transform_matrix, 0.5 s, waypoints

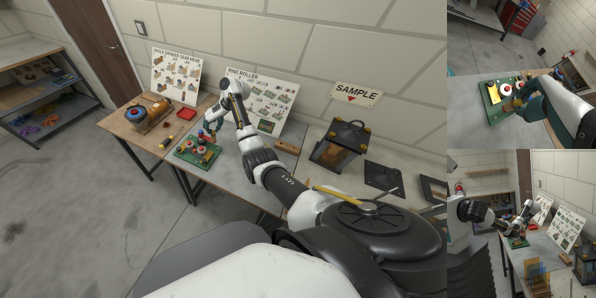R 572 -188 160, 4 5 -100, 18 98 5, 11, tips 14 35 124, 23 62 125, 7 60 125, -10 43 56, -22 42 51. Base. Head -22 52. Camera 62 -32 701, 57 -23 -79, -38 -93 0
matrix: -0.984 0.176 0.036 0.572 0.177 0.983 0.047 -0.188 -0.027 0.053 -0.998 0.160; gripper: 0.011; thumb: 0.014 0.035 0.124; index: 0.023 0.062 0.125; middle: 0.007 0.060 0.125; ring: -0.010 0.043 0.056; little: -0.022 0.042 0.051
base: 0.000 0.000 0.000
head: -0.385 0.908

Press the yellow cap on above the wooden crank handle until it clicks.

matrix: -0.984 0.175 0.036 0.573 0.177 0.983 0.047 -0.187 -0.027 0.053 -0.998 0.152; gripper: 0.000; thumb: 0.017 0.057 0.116; index: 0.021 0.050 0.121; middle: 0.006 0.050 0.121; little: -0.021 0.042 0.051
head: -0.377 0.909
